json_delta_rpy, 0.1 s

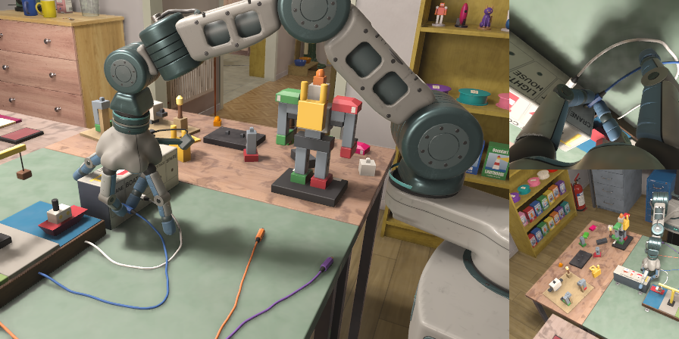R 677 199 51, 17 2 -99, -13 99 0, 5, tips 0 -12 156, 98 0 155, 0 12 157, -118 0 143. Base. Camera 74 662 460, 52 -75 -41, -81 -58 3

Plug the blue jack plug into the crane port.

{"arm": {"position": {"x": 1.4, "y": -0.2, "z": 1.4}, "rotation": {"roll": -0.1, "pitch": 1.0, "yaw": 1.0}, "grip": 0.00}}
